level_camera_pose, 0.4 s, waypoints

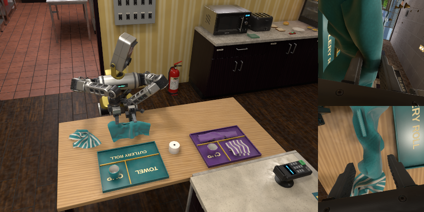R -226 980 1207, -2 100 6, 30 7 -95, 56. L -112 1043 1250, 29 4 -96, 1 -100 -4, 27. Base. Camera 1178, 2 58 81, 100 -4 0
R443745552498600506530507405056 L472761562529504404501400496027 B500500500

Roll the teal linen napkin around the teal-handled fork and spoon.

R458746556498600506530507405056 L472761562529504404501400496024
